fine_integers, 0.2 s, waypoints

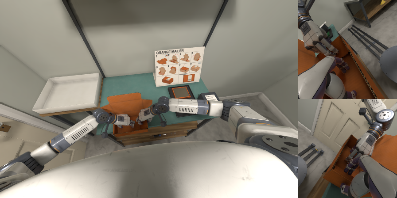R 357 -19 900, 0 4 -100, 0 100 4, 29, tips 15 26 123, 23 70 124, 6 71 123, -9 40 58, -21 40 53. L 356 111 867, 1 0 -100, 1 100 0, 58, tips 15 -10 124, 23 -85 125, 6 -81 125, -10 -40 65, -22 -40 59. Base. Head -9 57. Camera 116 -12 1568, 53 -8 -84, -15 -99 0
35701,-1940,89986,28,-31406,-583,2913,1539,2644,12286,2288,7007,12431,593,7106,12342,-938,3996,5841,-2117,4000,5320,35593,11130,86672,97,31321,37,5802,1507,-993,12406,2329,-8454,12470,596,-8137,12453,-971,-4001,6460,-2160,-3952,5867,0,0,0,-1508,10008

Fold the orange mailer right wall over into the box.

35701,-1940,89786,-34,-31379,-515,116,1785,4805,11534,2191,6057,12185,593,6406,12094,-945,4002,5816,-2112,4090,5183,35146,11514,85499,38,31436,229,5844,1523,-1117,12497,2308,-8357,12525,629,-8229,12467,-975,-3996,6456,-2141,-3953,5880,1,-64,0,-1497,10004
